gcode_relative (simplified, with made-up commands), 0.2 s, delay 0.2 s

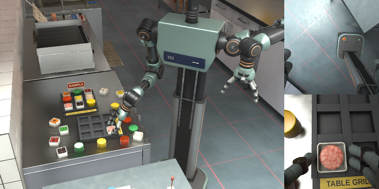R 346 -328 50, 26 -44 -86, -79 -61 8, 56, tips 0 -37 146, 12 35 147, -12 36 147. L 314 327 442, 0 0 -100, 0 -100 0, 126, tips 0 75 145, 12 -74 147, -12 -74 147. Base. Camera 1610 400 1226, -77 -33 -55, -40 91 2

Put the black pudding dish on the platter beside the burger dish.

T1 G91 G1 X30.6 Y-18.0 Z9.4 A0.9 B0.2 C0.9 S58.7
T2 G91 G1 X-0.5 Y0.6 Z0.0
